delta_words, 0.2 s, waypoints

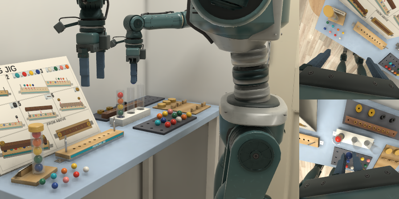R -59 262 1461, 0 100 0, 6 0 100, 20. L -150 181 1029, 0 100 0, 20 0 98, 110. Base. Camera 431, 0 23 97, 100 0 0

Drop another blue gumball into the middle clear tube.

R left 11 down 3 away 28 tipaway 0 close 3 L right 0 B500500500
